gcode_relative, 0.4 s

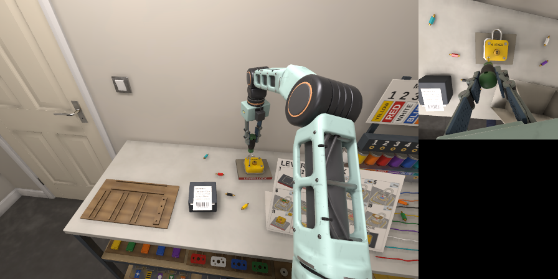R 672 41 245, 3 -6 -100, 43 -90 7, 31. Base. Camera 4 145 773, 77 10 -63, 13 -99 0

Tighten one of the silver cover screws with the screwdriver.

G91 G1 X5.7 Y-11.7 Z0.5 A3.7 B1.5 C0.1 S0.0
